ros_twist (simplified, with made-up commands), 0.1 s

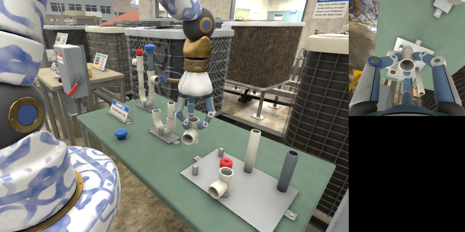R 433 -91 160, -1 0 -100, 95 -31 -1, 27, tips 0 -21 146, 19 10 146, -19 11 146. Base. Camera 12 -348 413, 72 55 -43, 61 -79 1

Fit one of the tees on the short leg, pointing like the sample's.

twist: {linear: {x: 0.050, y: 0.071, z: 0.065}, angular: {x: 0.00, y: 0.03, z: 0.68}}
gripper: {position: 0.012}
thumb: {thumb_x: 0.000, thumb_y: 0.000, thumb_z: 0.000}
index: {index_x: 0.000, index_y: 0.000, index_z: 0.000}
middle: {middle_x: 0.000, middle_y: 0.000, middle_z: 0.000}
cmd_vel: {linear: {x: 0.000, y: 0.000}, angular: {z: 0.00}}
